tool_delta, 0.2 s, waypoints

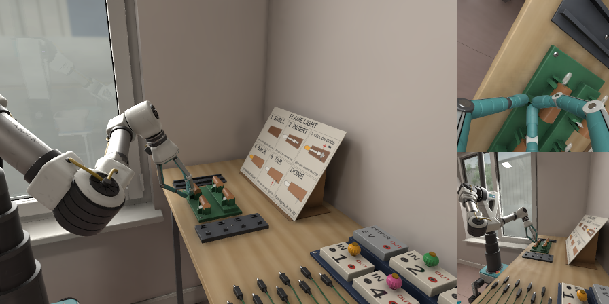R -130 455 903, 39 91 16, 84 -42 34, 3, tips 0 -13 200, 5 2 197, -5 2 198. Base. Camera 492, 0 33 95, 100 0 0

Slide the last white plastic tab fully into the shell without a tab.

R499504501500500500497t500500500i497500499m504500499 B500500500
